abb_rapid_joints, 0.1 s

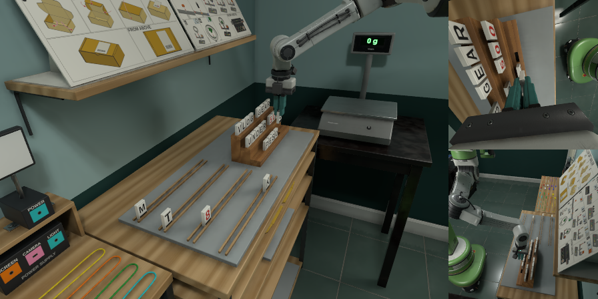R joints 85 93 -120 105 85 -60 -63, 695 -366 142, 0 0 -100, -99 12 0, 9. Torso joints 553. Base. Camera 511 656 520, 33 -83 -46, -94 -35 -4
MoveAbsJ [85.0,93.1,-120.4,104.6,85.1,-59.8,-62.8], vmax, fine, tool0;
g_MoveTo 8.9;
Set_torso [552.8];
Set_base [0.0,0.0,0.0];

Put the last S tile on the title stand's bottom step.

MoveAbsJ [84.0,90.8,-121.3,97.1,86.3,-58.9,-69.0], vmax, fine, tool0;
g_MoveTo 0.0;
Set_torso [550.1];
Set_base [-0.1,0.0,0.0];
